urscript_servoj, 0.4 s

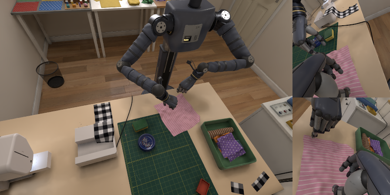R joints 16 47 -24 108 79 -76 -41, 422 -211 861, -11 4 -99, 31 95 0, 21, tips 15 21 125, 15 72 126, 6 43 74, -9 40 66, -21 39 60. L joints 61 24 -98 120 41 -54 37, 317 -73 858, -9 -3 -100, -36 93 1, 22, tips 15 -21 124, 15 -72 126, 7 -44 74, -10 -40 66, -21 -39 59. Torso joints 729. Base. Camera 874 -573 1677, -54 23 -81, 28 96 8
servoj([0.2793, 0.8282, -0.4216, 1.8889, 1.3863, -1.3201, -0.7149]) # right
rq_move(198) # right
set_thumb([0.015, 0.021, 0.125]) # right
set_index([0.015, 0.072, 0.126]) # right
set_middle([0.006, 0.043, 0.074]) # right
set_ring([-0.009, 0.040, 0.066]) # right
set_little([-0.021, 0.039, 0.060]) # right
servoj([1.0664, 0.4256, -1.7022, 2.0950, 0.7182, -0.9341, 0.6453]) # left
rq_move(197) # left
set_thumb([0.015, -0.021, 0.124]) # left
set_index([0.015, -0.072, 0.126]) # left
set_middle([0.007, -0.044, 0.074]) # left
set_ring([-0.010, -0.040, 0.066]) # left
set_little([-0.021, -0.039, 0.059]) # left
set_torso([0.729])
set_base([0.000, 0.000, 0.0000])

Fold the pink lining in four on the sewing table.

servoj([0.4597, 0.6823, -0.5325, 1.7102, 1.3366, -1.3766, -0.8126]) # right
set_thumb([0.015, 0.022, 0.125]) # right
set_ring([-0.009, 0.040, 0.065]) # right
servoj([1.0812, 0.3899, -1.7067, 2.0463, 0.7432, -0.9127, 0.5999]) # left
set_thumb([0.015, -0.022, 0.124]) # left
set_little([-0.022, -0.039, 0.059]) # left
set_base([0.000, 0.000, -0.0001])
